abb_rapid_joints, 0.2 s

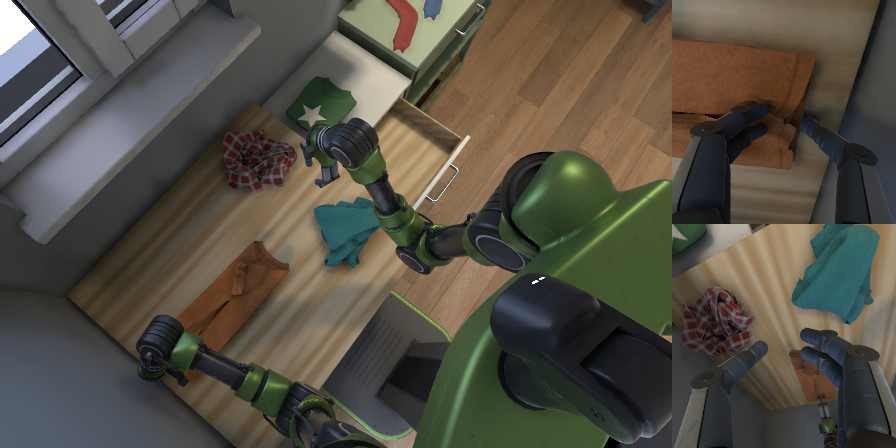R joints 1 6 137 -3 -101 -163, 480 -209 983, 8 16 -98, -96 28 -3, 35, tips 0 -27 146, 12 26 146, -12 26 147. L joints 11 6 100 -36 -96 -110, 491 360 780, -1 -5 -100, 3 100 -5, 35, tips 0 27 146, 12 -25 147, -12 -26 147. Torso joints 574. Base. Camera 210 106 1918, 15 -24 -96, -79 -61 3
T_ROB_R: MoveAbsJ [0.6,6.4,137.3,-2.9,-100.9,-162.8], vmax, fine, tool0;
T_ROB_R: g_MoveTo 35.4;
T_ROB_R: Set_thumb [0.0,-26.7,145.6];
T_ROB_R: Set_index [11.5,26.0,146.2];
T_ROB_R: Set_middle [-11.5,25.7,146.7];
T_ROB_L: MoveAbsJ [11.1,6.1,100.2,-36.3,-95.7,-110.0], vmax, fine, tool0;
T_ROB_L: g_MoveTo 34.9;
T_ROB_L: Set_thumb [0.0,26.6,145.6];
T_ROB_L: Set_index [11.5,-25.3,146.7];
T_ROB_L: Set_middle [-11.5,-25.5,146.8];
Set_torso [574.2];
Set_base [0.0,0.0,0.0];

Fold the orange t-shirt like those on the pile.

T_ROB_R: MoveAbsJ [0.6,6.4,137.2,-3.0,-100.9,-162.8], vmax, fine, tool0;
T_ROB_R: g_MoveTo 35.2;
T_ROB_R: Set_thumb [0.0,-27.2,145.7];
T_ROB_R: Set_index [11.5,26.2,146.3];
T_ROB_R: Set_middle [-11.5,26.0,146.6];
T_ROB_L: MoveAbsJ [11.1,6.0,99.7,-36.2,-95.1,-109.6], vmax, fine, tool0;
T_ROB_L: g_MoveTo 35.1;
T_ROB_L: Set_thumb [0.0,26.3,145.7];
T_ROB_L: Set_index [11.5,-25.1,146.7];
T_ROB_L: Set_middle [-11.5,-25.5,147.0];
Set_base [-0.1,0.0,0.0];
